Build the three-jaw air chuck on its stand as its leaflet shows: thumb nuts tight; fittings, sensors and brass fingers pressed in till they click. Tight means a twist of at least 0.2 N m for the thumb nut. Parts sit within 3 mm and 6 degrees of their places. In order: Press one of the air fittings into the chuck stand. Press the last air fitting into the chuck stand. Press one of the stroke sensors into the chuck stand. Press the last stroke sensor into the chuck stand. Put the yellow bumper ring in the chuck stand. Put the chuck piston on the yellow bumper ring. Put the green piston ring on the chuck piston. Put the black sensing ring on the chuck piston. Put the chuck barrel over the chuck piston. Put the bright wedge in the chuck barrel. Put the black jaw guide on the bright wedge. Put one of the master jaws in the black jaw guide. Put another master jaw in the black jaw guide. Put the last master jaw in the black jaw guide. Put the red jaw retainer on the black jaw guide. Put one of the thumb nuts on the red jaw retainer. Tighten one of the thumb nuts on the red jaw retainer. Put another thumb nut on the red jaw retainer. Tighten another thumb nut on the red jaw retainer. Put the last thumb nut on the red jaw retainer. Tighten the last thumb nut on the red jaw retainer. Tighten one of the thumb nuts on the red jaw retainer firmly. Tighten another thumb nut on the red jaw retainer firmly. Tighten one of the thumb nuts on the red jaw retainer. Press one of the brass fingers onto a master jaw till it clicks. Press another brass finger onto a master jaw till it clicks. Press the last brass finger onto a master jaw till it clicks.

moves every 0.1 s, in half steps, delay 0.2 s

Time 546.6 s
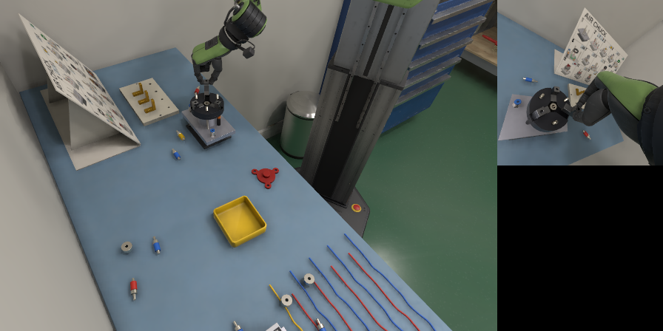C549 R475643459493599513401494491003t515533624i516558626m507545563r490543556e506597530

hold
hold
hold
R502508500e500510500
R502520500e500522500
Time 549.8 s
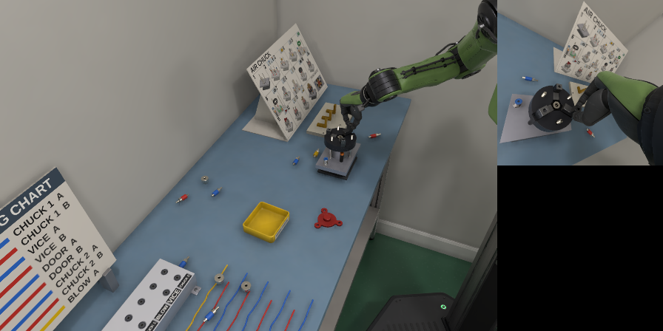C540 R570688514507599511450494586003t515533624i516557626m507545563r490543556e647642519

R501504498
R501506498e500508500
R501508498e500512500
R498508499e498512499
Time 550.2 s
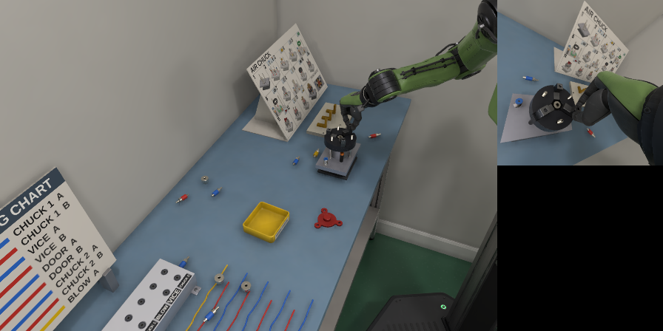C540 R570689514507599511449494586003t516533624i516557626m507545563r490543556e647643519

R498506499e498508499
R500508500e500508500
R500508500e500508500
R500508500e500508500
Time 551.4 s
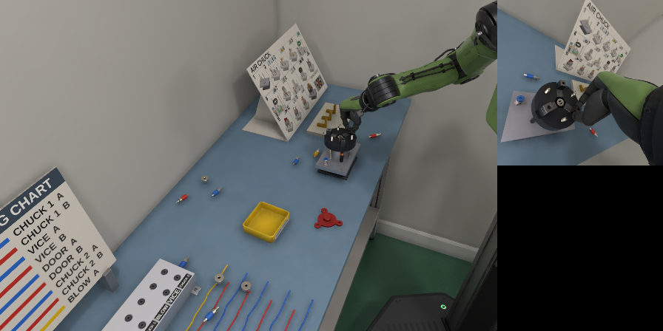C540 R570693514507599511449494586003t516533624i516557626m507545563r490543556e647647519

Rt500499500i500501500
Rt500498500i500502500
Rt500496500i500503500
Rt500495500i499504500
Rt500495500i499508499m500498503r500498504
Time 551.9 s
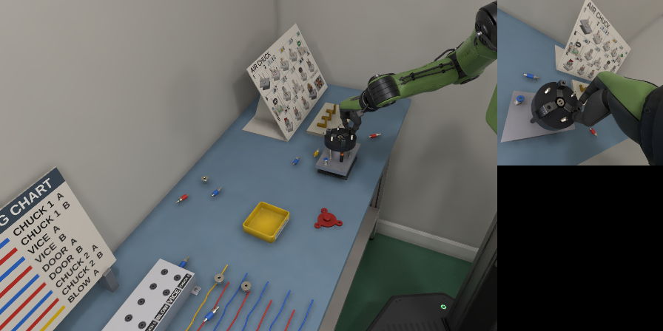C540 R570693514507599511449494586006t516531624i516559626m507545563r490543556e647647519

Rt500498500i499506499m500499504r500499505
Rt499501500m500499508r500499505
Rt500501500r500499506
Ri500499500m500500503
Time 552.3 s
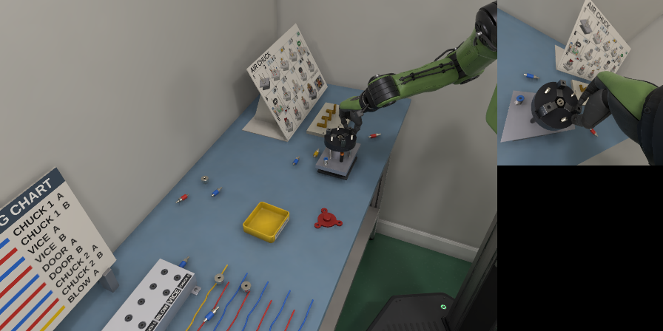C540 R570693514507599511450494586013t515527624i515566625m507544567r490542560e647647519

Rm500500502r500499504
Rm500500502
hold
Rm500500502
hold
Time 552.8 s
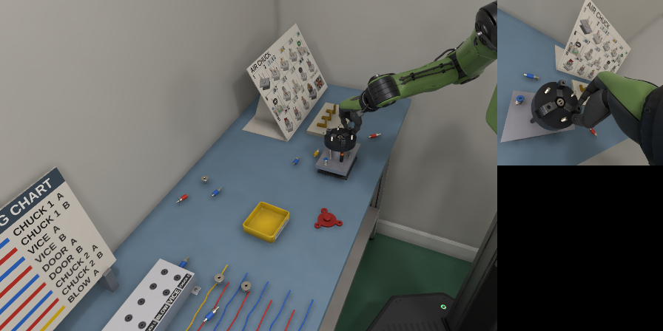C540 R570693514507599511449494586012t515527624i516566625m507543573r490540566e647647519

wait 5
R501494498
R501482498e500484500
R500466500e500466500
R500454500e500454500
R500454500e500454500
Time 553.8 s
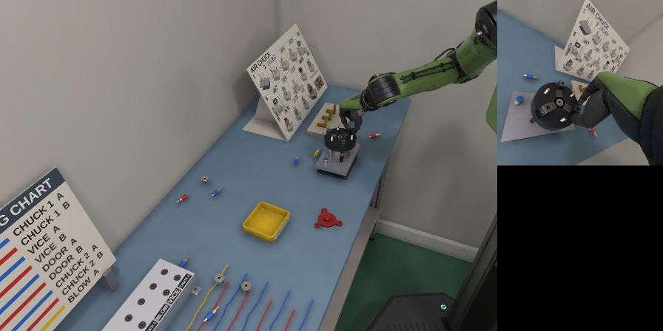C540 R570690514507599511450494586012t515527624i516566625m507543573r490540566e647643519

R502464501e500462500
R500482503e500478500
hold
hold
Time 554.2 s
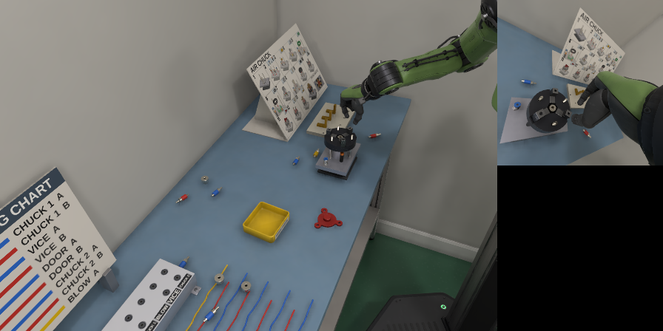C540 R570682514507599511450494586012t515527624i516566625m507543573r490540566e647635519

R500498497
R500498497
hold
Rt500498501i499503501
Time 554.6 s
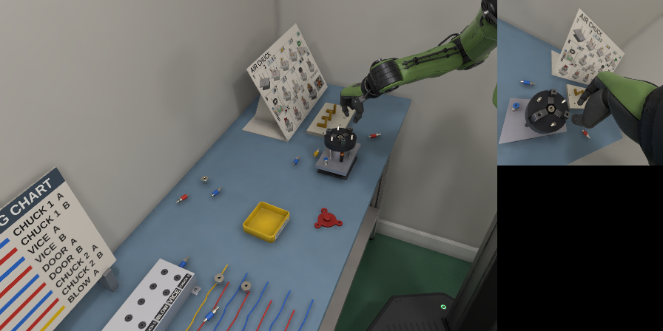C540 R570682514507599511450494586012t515527624i516566625m507543573r490540566e647635519

Rt500488502i499515502
Rt499474502i499528501
Rt500466499i500532499
Rt500471497i501526497
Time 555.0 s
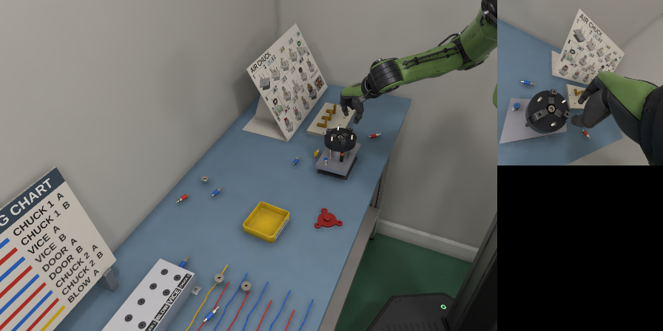C540 R570681514507599511450494586023t515521626i515574627m507543574r490540566e647636519

hold
hold
hold
hold
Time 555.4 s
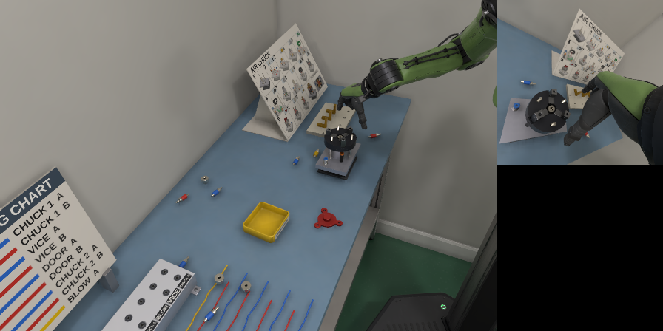C540 R570681514507599511450494586070t515488623i515604624m507543574r490540566e647636519

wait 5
B500500501
B500500509
B500500523
B500500540
R497500497 B500500554
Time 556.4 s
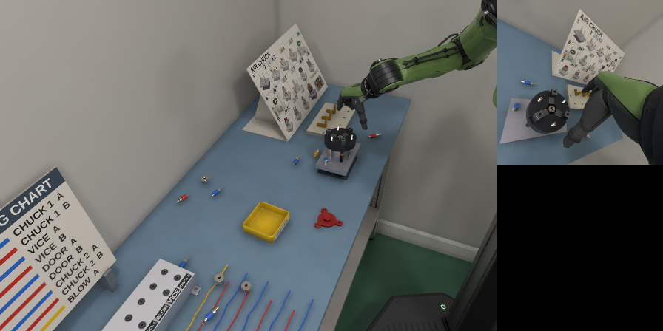C540 R569681513507599511448494585071t515488623i515604624m507543574r490540566e644636519

B500500565
B500500569
R498498499 B500500570
B500500566
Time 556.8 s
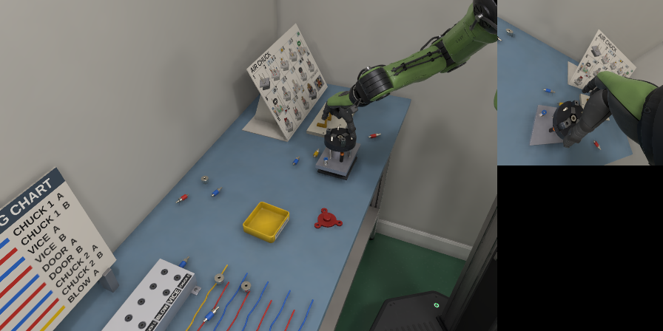C540 R553681498505599512435494576071t515488623i515604624m507543574r490540566e626636516

B500500557
B500500544
R502500501 B500500528
B500500512
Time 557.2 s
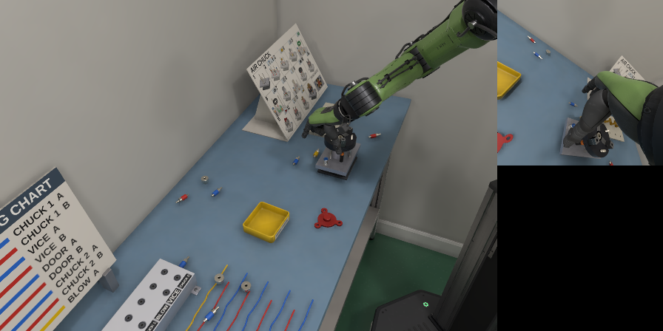C540 R540681479503599513422494562071t515488623i515604624m507543574r490540566e609636510

R503500503
hold
hold
hold
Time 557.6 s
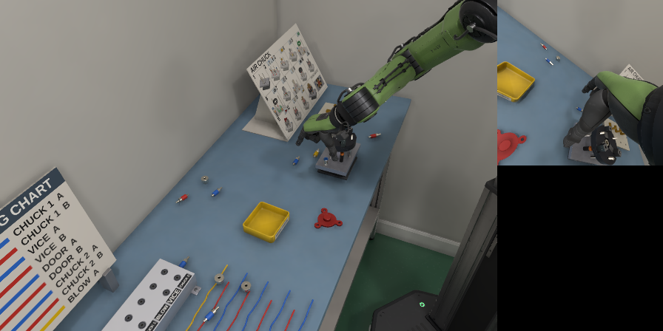C540 R538681475502599513420494560071t515488623i515604624m507543574r490540566e607635510

hold
hold
hold
hold
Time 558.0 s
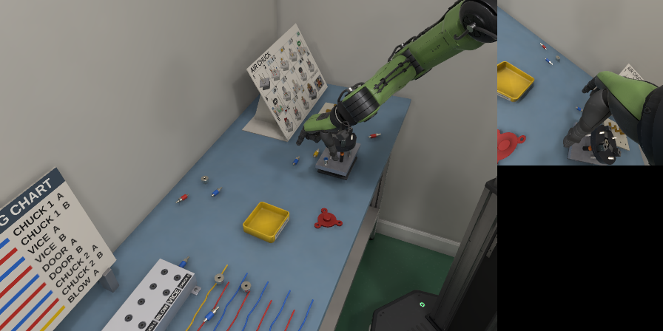C540 R538681475502599513420494560071t515488623i515604624m507543574r490540566e607635510

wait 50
R501510493498494499500t500513501i500492501
R502522483495486496500t500517500i499488501
R503532476494480495500t500515498i500488500
R505540470492474493500t500511493i500494499
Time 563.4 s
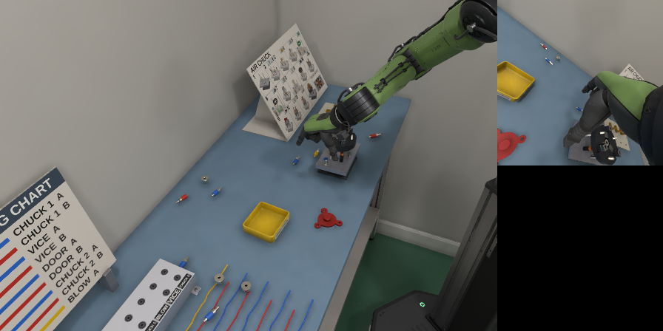C540 R538682475503599513419495558068t515490623i515602625m507543574r490540566e608636509

R506544466492470493500t501512485i500492489
R507546461491470495500t501510485i501488482
R509546460493470496500t501511489i501489483
R510544458491468498500t500510496i501491491
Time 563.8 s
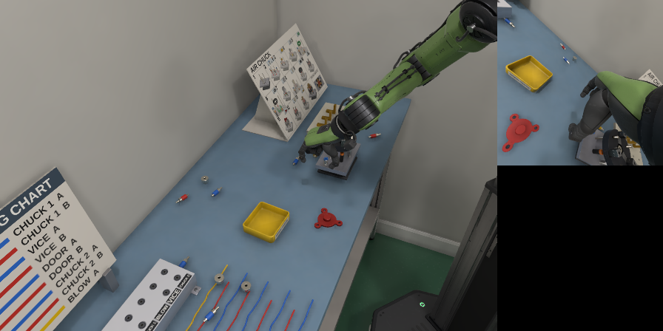C540 R539690469505599509410501543041t516510617i515588624m507543574r490540566e613640506

R510542458492468501500t500504499i499501501
R512540460493470502500t500505499i500499500m500500499r500500499
R512534462495472503500t500500499i500496499m500500501r500500501
R512530465493476505500t500501500i501493498
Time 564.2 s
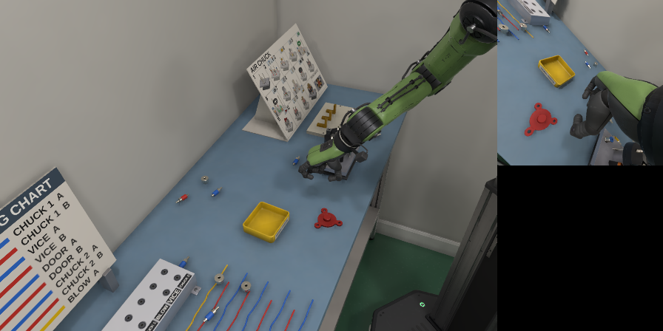C540 R541700460506600505402505521022t516522607i516575608m507543574r490540566e619644501

R511526470495480506500i501496499r500500501
R508522475496482505500t500501500i500497500
R507516480497486503500i500498499m500500499r500500499
R506512484497490503500t501501500i500499500m499500500
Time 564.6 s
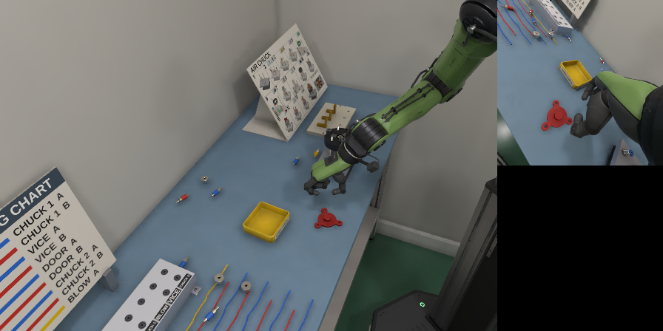C540 R543706453503600501400502503020t516523606i517571608m507543574r490540567e625647496

R504506490t500501500i500498500m500500499
R503502497499498502500t500499500i500500501m500500501
R501500498t500501500
Rt501500500i500501500
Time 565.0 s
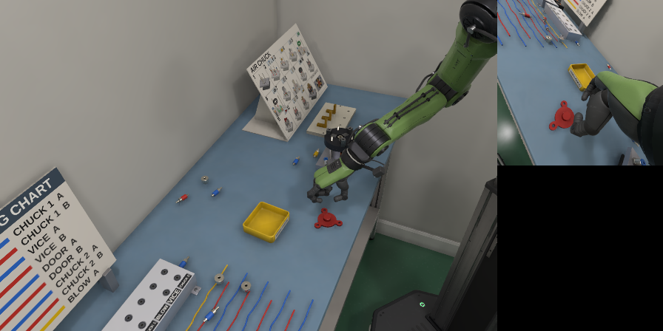C540 R544709450500600500400500495017t517524606i517570607m506543574r490540566e628649494

Rt500501500
hold
Rm500500499
hold
R500500500t500499500
R500506500500498500500
R502510501502496501500
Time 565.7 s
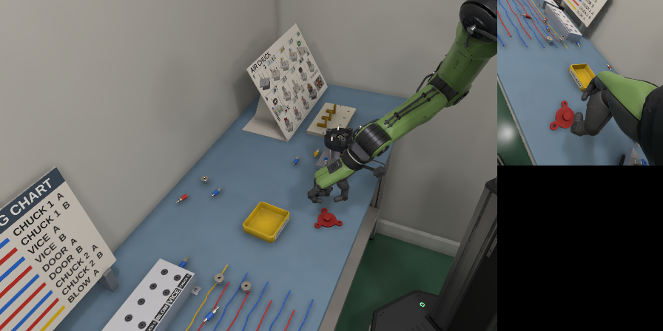C540 R544709449500600500400500494017t517525606i517570608m506543574r490540566e628649494

R503508500
hold
hold
hold
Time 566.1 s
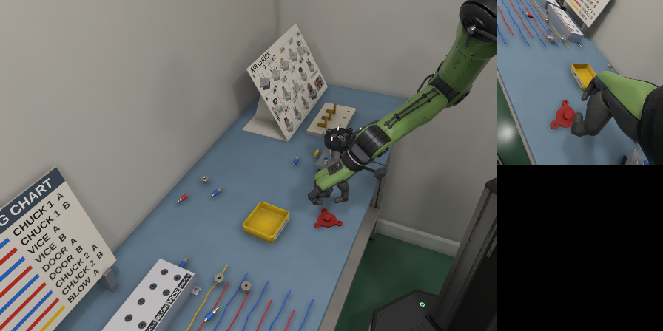C540 R544710450500600500400500493018t517524606i517570608m506543574r490540566e629649494

R500504500
R500518500e498518499
R500534500e500536500
R500546500e500546500
R500552500500500500500e501546496
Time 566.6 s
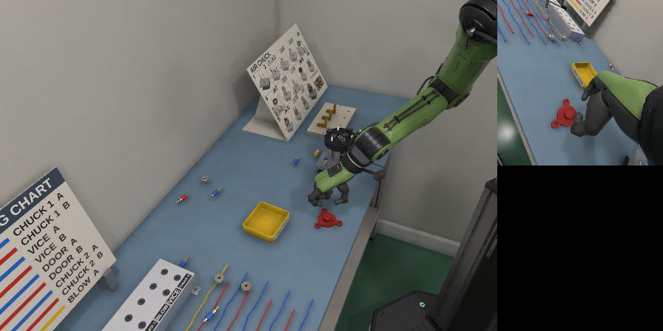C540 R544714450500600500400500493018t517524606i517570608m506543574r490540566e629652494

R500552500e501546496
R501542498e500544500
R501528498e499538504
hold
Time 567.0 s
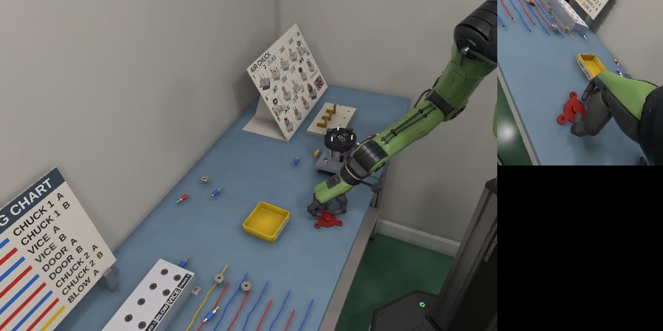C540 R544725450500600500400500492018t517524606i517570608m506543574r490540566e629662493

hold
hold
hold
hold
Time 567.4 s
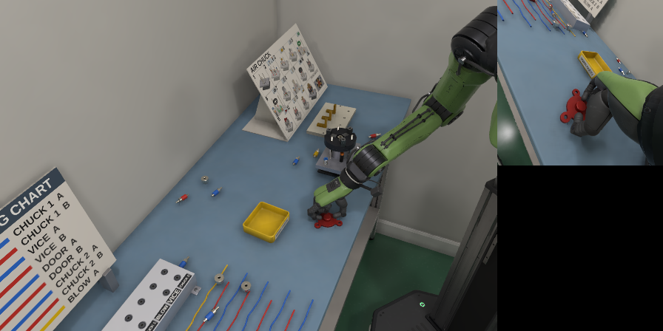C540 R544726450500600500400500493018t517524606i517570608m506543574r490540566e629665494

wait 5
Rt501505500i501495500
hold
hold
Ri500495500
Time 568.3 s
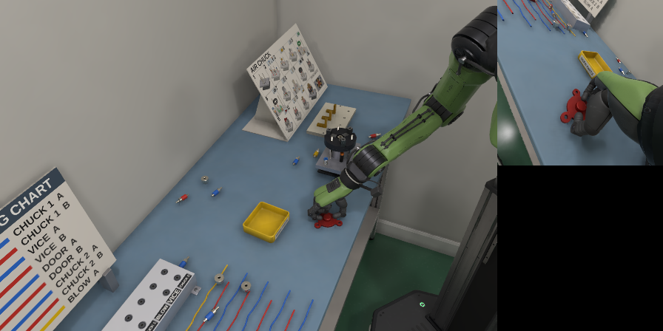C540 R544726450500600500400500493013t517527606i518566608m506543574r490540566e629665494

Rt500501500i500495500
Rt500502500i500498500
Rt499499499i500499499
Rt500502498i501497498m500500498r500500498
Rt500503498i501496498m500500497r500500497
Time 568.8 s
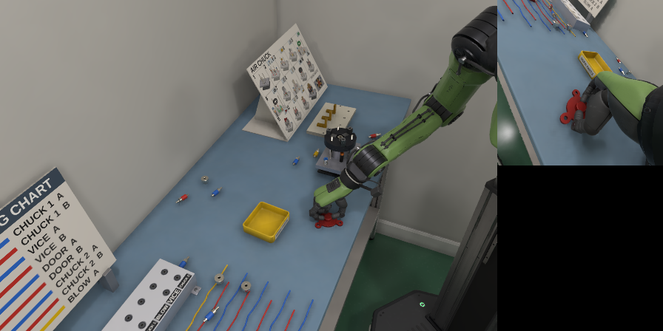C540 R544726449500600500400500493009t518529607i518563608m506543574r490540566e629665494

Rt501505499i501495499m500500497
Rm500500497r500500497
Ri500495498m500500497r500500497
Rm500500497
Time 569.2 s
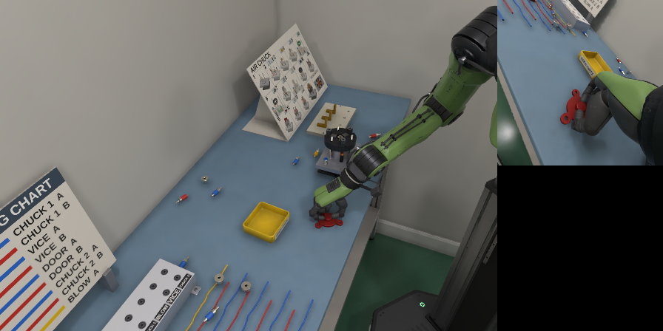C540 R544726450500600500400500493008t518530606i518562608m507543570r490540562e629665494

R500498500t500501499i500497498m500500497r500500497
R500488500i501497499r500501498e500488500
R500472500m500501499e498472499
R500456500r500501500e499458502
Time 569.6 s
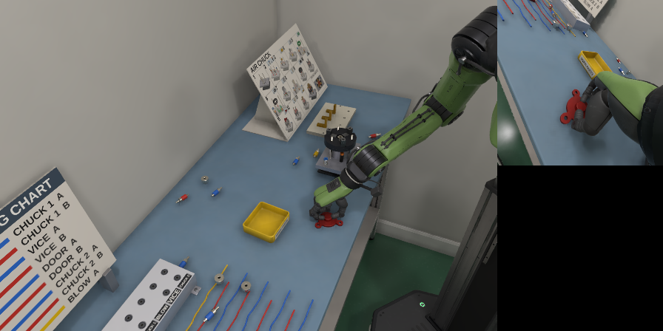C540 R544725450500600500400500493008t518530606i518563608m507543567r490541559e629664494

R500450500e497456503
R500452500i500496498r500500501e499456502
R498460499t500502499i500495498e500458497
R498478499m500500499r500501499e500470494
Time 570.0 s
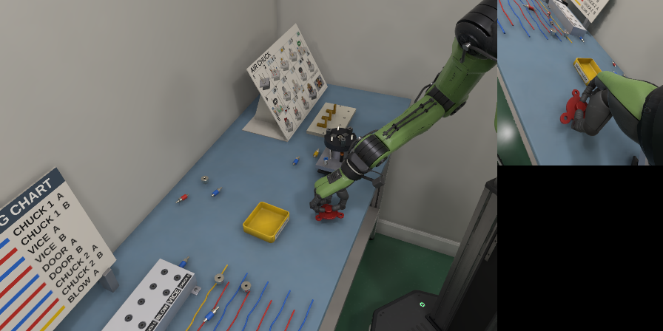C540 R544717450499600500400500493009t518530606i518563608m507544567r490542559e628657494

Rt500503499m500500498
Ri501495497m500500497r500501498
R500498500r500501498
Rm500501498
